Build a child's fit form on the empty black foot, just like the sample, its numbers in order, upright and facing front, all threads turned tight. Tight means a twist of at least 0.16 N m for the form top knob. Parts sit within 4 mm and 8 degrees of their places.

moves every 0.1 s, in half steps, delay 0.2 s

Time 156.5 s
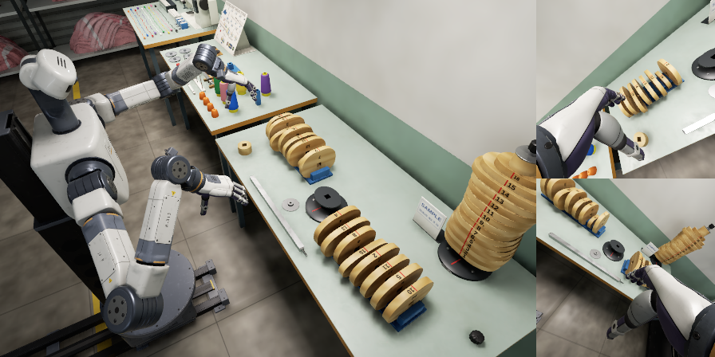C544 R459678407500600500590500545096t515488623i521606624m504606625r487607622l472604602e418677331 L466666531500600500410500456096t515512623i521394624m504394625r487393622l472396602e386661562

hold
B505500506
B517500520
B532500538
B544499553
B549497559
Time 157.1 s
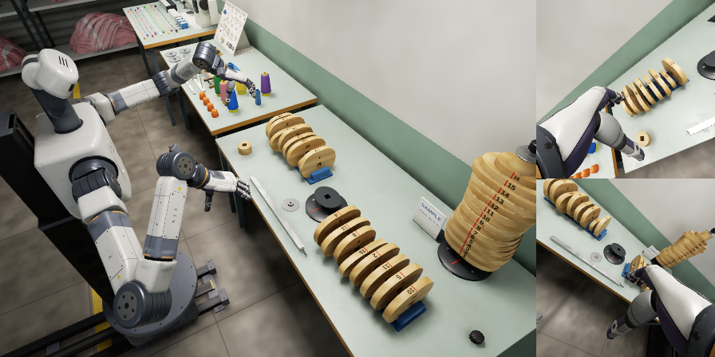C544 R466677417501600500587499550096t515488623i521606624m504606625r487607622l472604602e430677339 L466665541501600501413501451096t515512623i521394624m504394625r487393622l472396602e385661568

B548495558
B539494548
B526495533
B510498513
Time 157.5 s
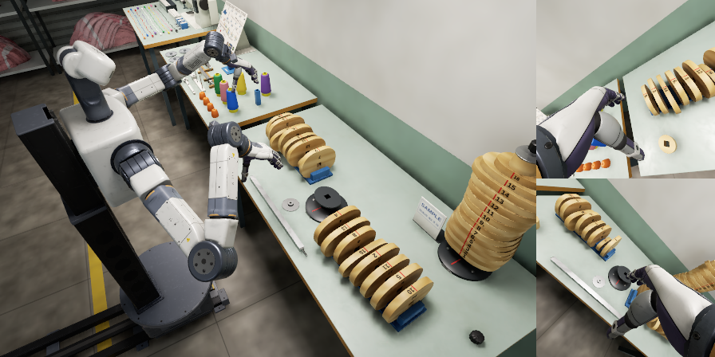C544 R489678449500600499577500564096t515488623i521606624m504606625r487607622l472604602e466676365 L468667571500600500423500437096t515512623i521394624m504394625r487393622l472396602e382661583

hold
hold
hold
hold
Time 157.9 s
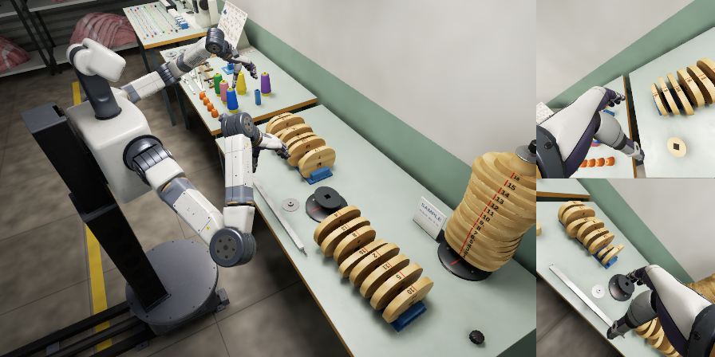C544 R491678452501600500576500565096t515488623i521606624m504606625r487607622l472604602e470677368 L467666574500600500424500435096t515512623i521394624m504394625r487393622l472396602e382661584

hold
hold
hold
hold
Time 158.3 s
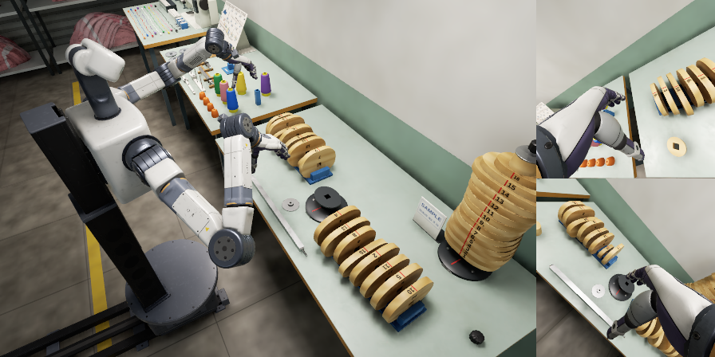C544 R491678453500600500576500565096t515488623i521606624m504606625r487607622l472604602e470677368 L467666574500600500424500435096t515512623i521394624m504394625r487393622l472396602e382661584

hold
hold
Rr500499500
Ri501500500m501500500r500480501l501492504
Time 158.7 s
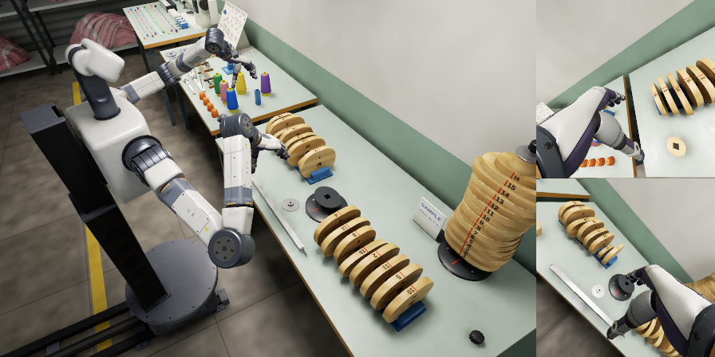C544 R491678453500600500576500565096t515488623i521606624m504606625r487607622l472604602e470677368 L467666574500600500424500435096t515512623i521394624m504394625r487393622l472396602e382661584

Ri502500500m502500500r501448487l503463506
Ri502500500r502439457l507440486
Rr502461448l506449460
Rr502488463l507477456
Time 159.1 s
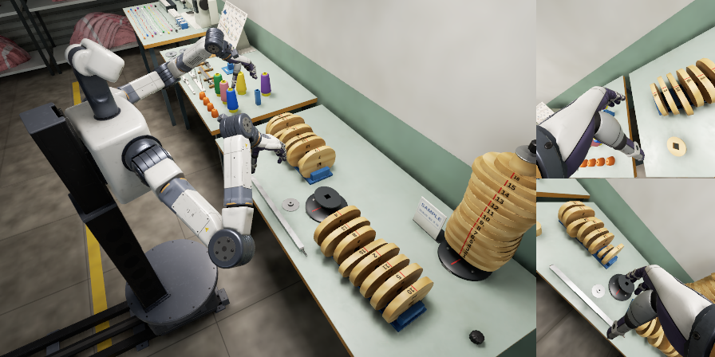C544 R491678453500600500576500565096t515488623i523605624m506606625r489552604l473562606e470677368 L467666574500600500424500435096t515512623i521394624m504394625r487393622l472396602e382661584

Rr501499489l501496475
Rr500500498
Rt500505501i500493501m500494500r500500497l500501495
R504502499502494499500t500512501i500485501m500488500 L492500499500504500500
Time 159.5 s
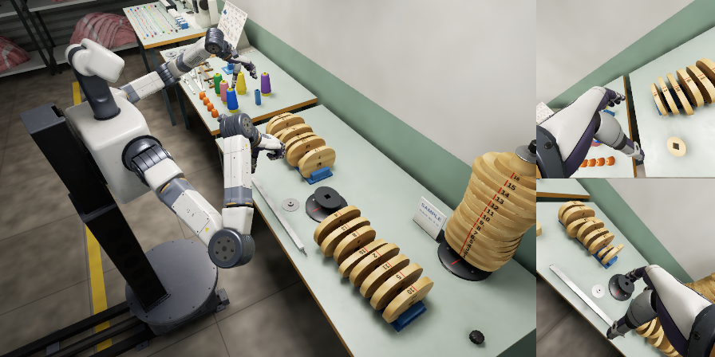C544 R491678453500600500576500565096t515488623i523606624m506606625r490540570l479538563e470677368 L467666574500600500424500435096t515512623i521394624m504394625r487393622l472396602e382661584

R510506500502486496500t500514501i500486501m500488500l500500498 L478502496500508497500
R517512500504476495500t500513500i501489500m500488500 L462502495501514494500
R522516499505468494500t500512500i501489500m500488500 L448502493500522493500
R522520499504462492500t500513500i500490500m500488500 L434504490500528493500
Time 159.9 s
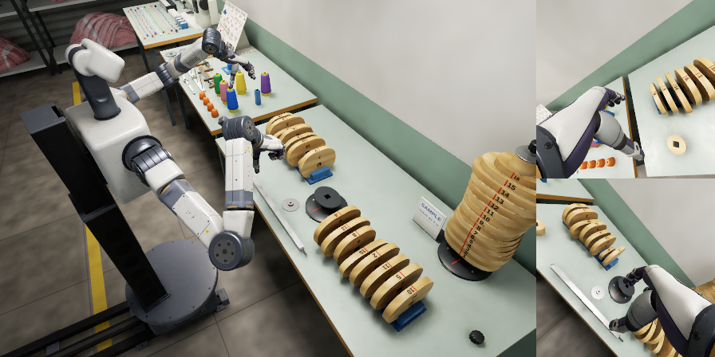C544 R494679453503600502569497573073t515503624i523589626m506592625r490540566l479539560e468683370 L463666574502600500420502440096t515512623i521394624m504394625r487393622l472396602e377663587

R520522498506460491500t500502500i500501500m501496500 L423504489501534492500
R519522499506460491500t500510499i499497499m500496499r500501499l500500499 L417504488502536489500
R516524498506460491500t500503500i500496500m500495500r500501500l500500499 L416504489499538488500
R513524498506458491500t500503500i500495500l500501500 L413504488500538490500
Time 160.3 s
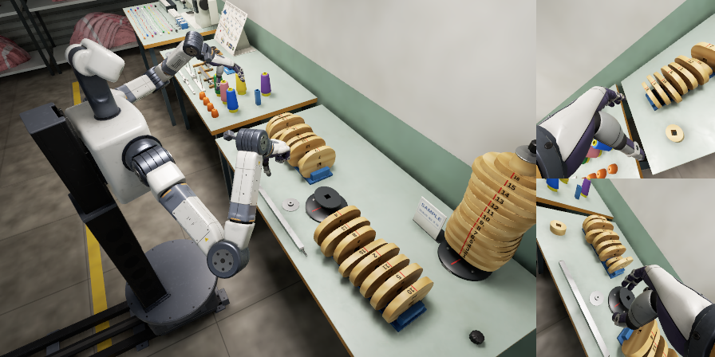C544 R498684453507599507545490589055t515513624i524582625m506582625r490540566l479539560e464695372 L447667571510600500409509460096t515512623i521394624m504394625r487393622l472396602e360670592

R510526497506458491500t500508500i500495500m500495500r500500499l500500499 L411504489500538490500
R509526499506460491500t501521497i499490499m500491498r500500497l500500498 L410506488500538490500
R507526500504460492500t500498500i500501500m500501500r500499500l500500501 L413506488500536490500
R504528499504460492500m500503501 L413504488499536488500
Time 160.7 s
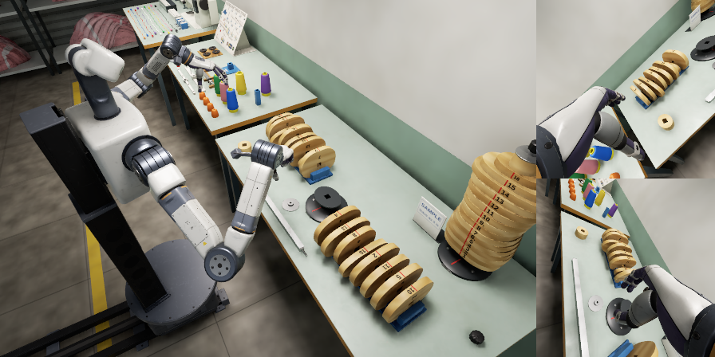C544 R501689453510598515515484598034t515525624i523574625m506574625r490541565l479539558e460702375 L429668569517598497402517487096t515512623i521394624m504394625r487393622l472396602e337675594

R503530498505460489500i501505500r500500502 L411504489499538488500
R503530498505460489500t500496500 L413506491500538490500e368480466
R502528499506462491500 L417504490500536490500
R502522499504470492500 L435502492499528491500e392452459
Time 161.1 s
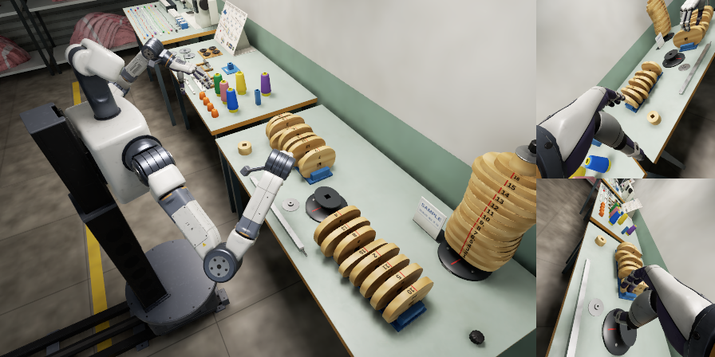C544 R502695453512597522484480597046t515517624i524577625m506577626r490540566l478539560e459705377 L410669566524597492404525515096t515512623i521394624m504394625r487393622l472396602e309675589

R502518499501476494500 L455502495498522494500
R500514500502480496500 L465502496499518496500e451474473
R500514500502482496500 L465502496499516496500e472514478
R499518498503476493500 L458504496499518496500e496562483
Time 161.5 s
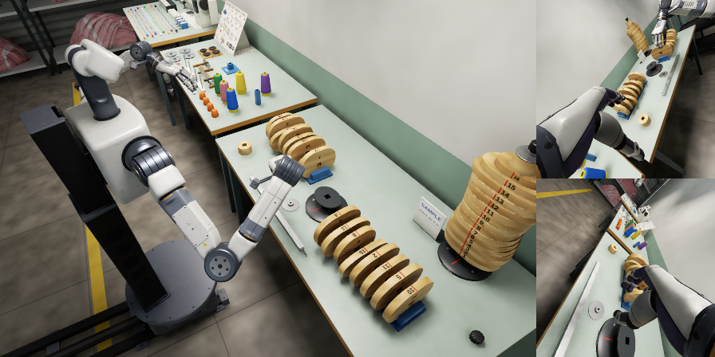C544 R502699453511596527464479591045t515517624i524577625m506577626r490540566l478539560e459706378 L399669564528595488410530532096t515512623i521394624m504394625r487393622l472396602e291666582

R499526498504466492500 L450504496499520496500
R497530500506460491500e505490497 L459502497499516496500
R499532498506460491500e507478485 L472502498500512497500
R499532496506462491500e510480490 L484502499
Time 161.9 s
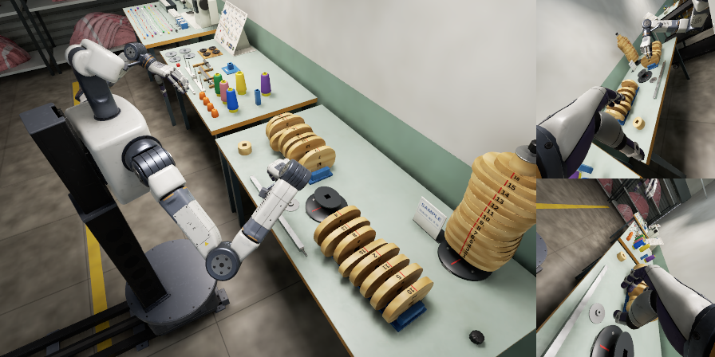C544 R501704453510594532442479579045t515517624i524577625m506577626r490540566l478539560e460706378 L390670563530594484416534543096t515512623i521394624m504394625r487393622l472396602e291681578

R499534496506460491500e512476489
R499532498506460491500e516472491
R499532498506460491500e519466489
R500532497506460491500e522458487
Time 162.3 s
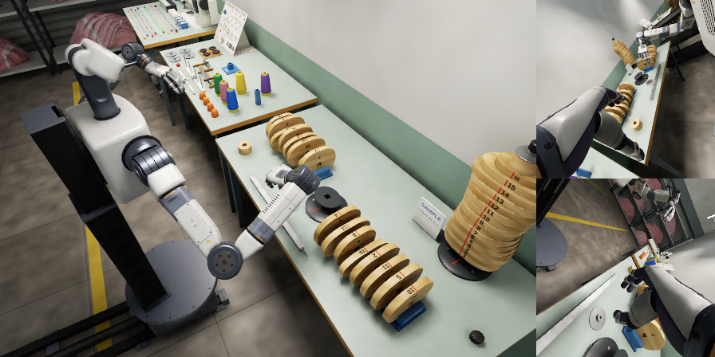C544 R501711452505592538421481558045t515517624i524577625m506577626r490540566l478539560e462701376 L388670563530594483418534545096t515512623i521394624m504394625r487393622l472396602e291684577

R501530494506460491500e523462494
R502530496506460491500e524470503
R502532496507460493500e525472507
R504532495507460493500e526470509
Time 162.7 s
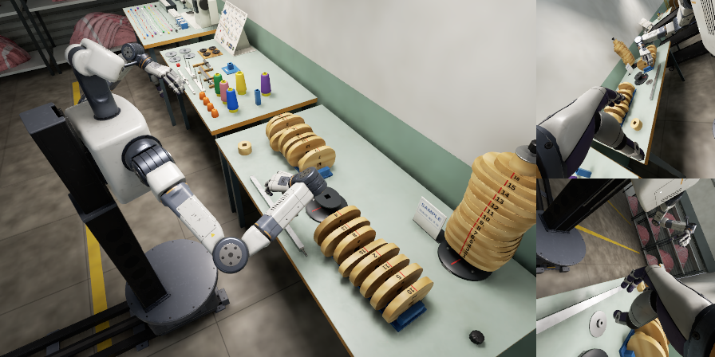C544 R501718452499590543406485530045t515517624i524577625m506577626r490540566l478539560e467693375 L388670563530594483418534545096t515512623i521394624m504394625r487393622l472396602e291683577

R504532495507460493500e526474513
R504532495506460491500e524482517
R504534495506460491500e524486520
R503532498506460491500e522492524
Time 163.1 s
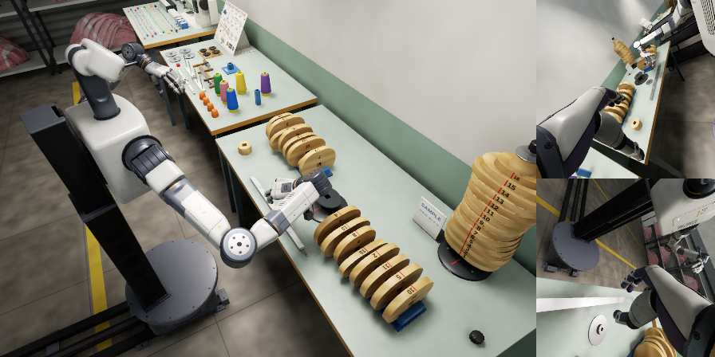C544 R501725451491588546401489500045t515517624i524577625m506577626r490540566l478539560e473688377 L388670563530594483418534545096t515512623i521394624m504394625r487393622l472396602e291683577

R503532498506460491500e519500526
R504532499505460494500e517500527
R504532499505462494500e517498524
R503526500504470492500e513496518
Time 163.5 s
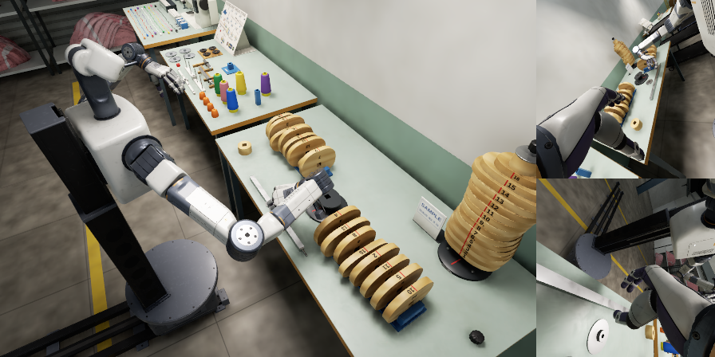C544 R502732450482587546405496470045t515517624i524577625m506577626r490540566l478539560e477687383 L388670563530594483418534545096t515512623i521394624m504394625r487393622l472396602e291683577

R500518500501480494500e507496510
R500508500500490497500
L499500498500502500500
hold
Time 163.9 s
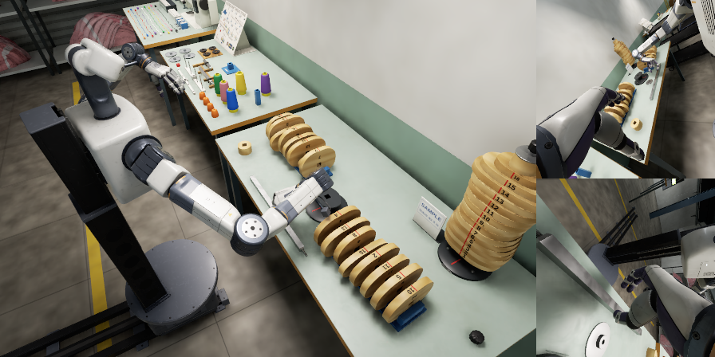C544 R502736450477587544411500454045t515517624i524577625m506577626r490540566l478539560e479686386 L388670563530594483418534545096t515512623i521394624m504394625r487393622l472396602e292683577

hold
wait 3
R500510500t500501500m500499499
R498520501t500508499i499497500m500496499r500500499l500500499
R498528501t500503500i500496500m500497500r499500500
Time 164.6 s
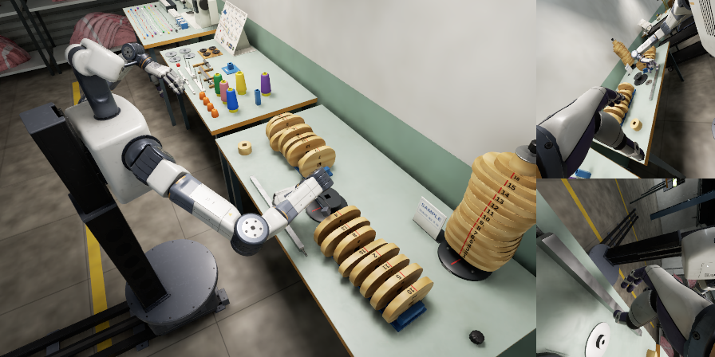C544 R502737450477587544411500455045t515517624i524577625m506577625r490540566l478539560e479687386 L388670563530594483418534546096t515512623i521394624m504394625r487393622l472396602e292683577

R498534501t500507500i500496500m500497500r500500499
R498540501t500499501m500500501r500500501
R500538500t500506499i500497499m500497499r500500499
R500530500t500497500i500501500m501500500r500500501
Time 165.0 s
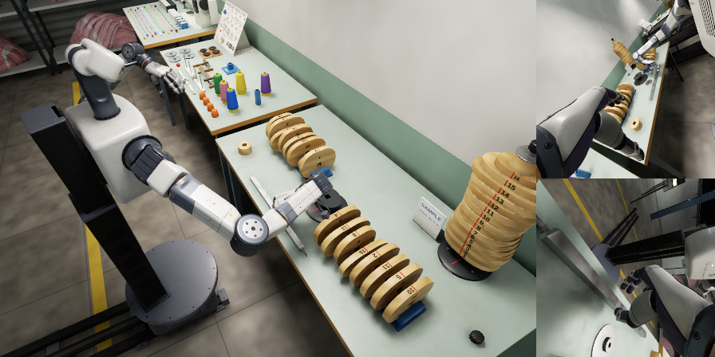C544 R501743450477587544411500455035t515523624i524573625m506573625r490540566l478539559e478690387 L388670563530594483418534546096t515512623i521394624m504394625r487393622l472396602e292683577

R500520500m500501500
R500510500
hold
hold
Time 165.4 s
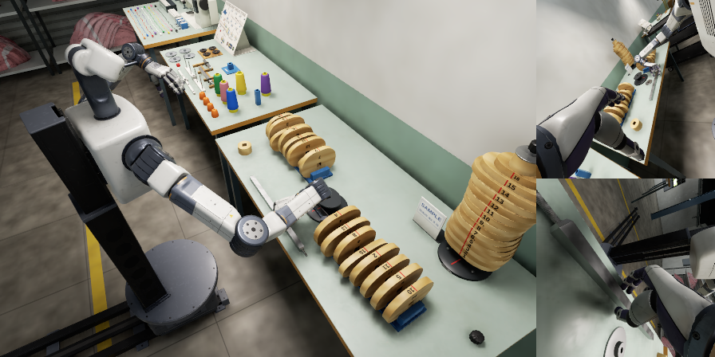C544 R501749450477587544411500455037t515521624i524573625m506573625r490540566l478539559e478691388 L388670563530594483418534546096t515512623i521394624m504394625r487393622l472396602e292683577

R500504500t500505500i500496500m500495500
R500506500
hold
Ri501496500
Rt500503500i500499500m500498500r500500499
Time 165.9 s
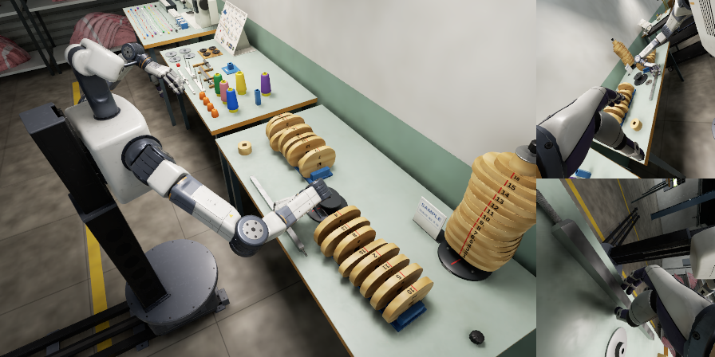C544 R501749450477587544411500455031t515525624i523572625m506569625r490540566l478539559e478692388 L387670563530594483418534546096t515512623i521394624m504394625r487393622l472396602e292683577

Rt501510498i500495500m500495499r500500497l501500498
Rt501516496i500492499m500492498
Rt499496500i501496500m500502500r500500501l500500501
Rt499491502m500504501
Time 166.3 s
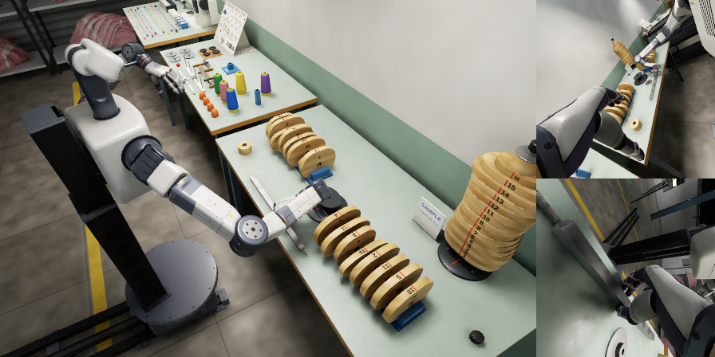C544 R501749450477587544411499455020t516533623i523570625m506565624r490540564l479539558e478692388 L387670563530594483418534546096t515512623i521394624m504394625r487393622l472396602e292683577

R501504502t499495502i501501501m500501501
Rt500506499i500498499m500496499r500500499l501500500
R501502502t501515497i500495499m500492498r500500497l501500497
Rt501516495i500492498m500492497
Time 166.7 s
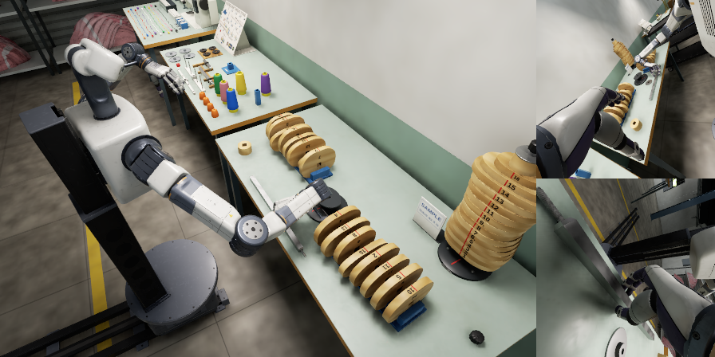C544 R501749450477587544411500455025t515528624i523569625m506566625r490540566l479539559e478692388 L387670563530594483418534546096t515512623i521394624m504394625r487393622l472396602e292683577

Rt501509497i500495499m500494498r500500497
Rt500502499i500500501m500497499r500500497l500500498
Rt500501500r500500497l500500498
Rt500503502i498494500m497493501
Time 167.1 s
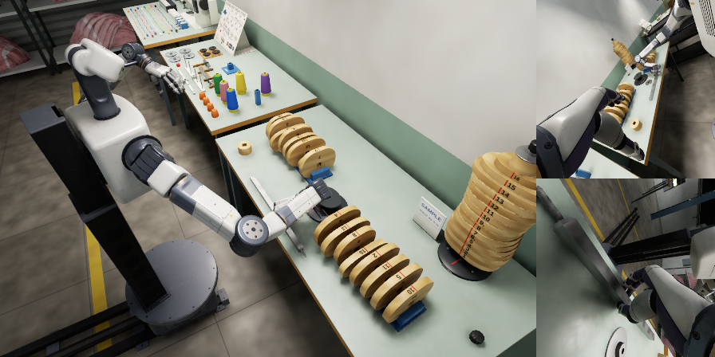C544 R501749450477587544411500455017t515533623i523565625m506565625r490540562l479539556e478692388 L387670563530594483418534546096t515512623i521394624m504394625r487393622l472396602e292683577

Rt500504502i497494500
Rt500505501i496494500
Rt500507499i497493500m500496499
hold
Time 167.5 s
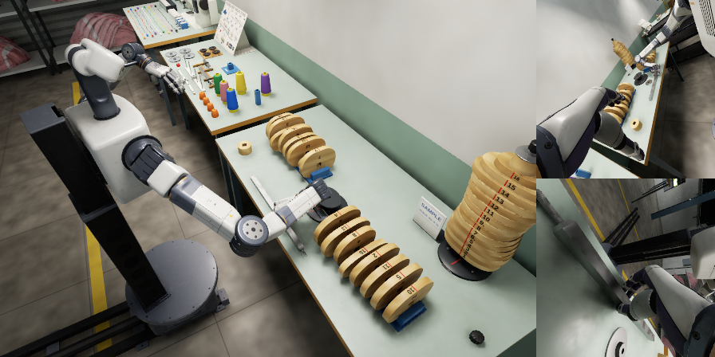C544 R501749450477587544411500455017t514531626i520562626m503562627r490540560l479539555e478691388 L387670563530594483418534546096t515512623i521394624m504394625r487393622l472396602e292683577

Ri501493499
hold
hold
hold
hold
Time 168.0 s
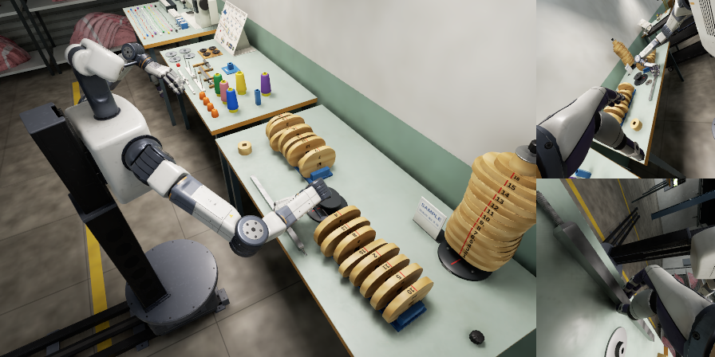C544 R501749450477587544411500455016t514530626i520561627m504561627r490540560l479539555e478691388 L387670563530594483418534546096t515512623i521394624m504394625r487393622l472396602e292683577

R500494500499500498500
R500486500495500496500
R500474503493500493500
R496464505492500489500
R493454505492500481500
